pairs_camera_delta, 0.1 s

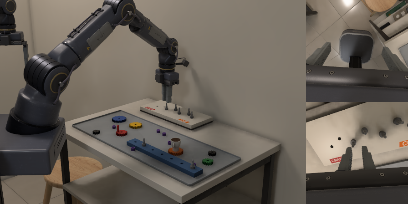R 58 -13 1709, 0 95 32, 52 27 -81, 21. L -569 -159 1638, 1 95 32, 100 -2 2, 110. Base. Camera 615, -1 -95 -32

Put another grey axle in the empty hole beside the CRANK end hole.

R: position x=+6 y=+5 z=-46 rotation rx=+0.0 ry=+1.4 rz=+0.5 | L: position x=+0 y=+0 z=+0 rotation rx=+0.1 ry=+0.0 rz=+0.0 | base forward=+0 left=+0 turn_left=+0.0
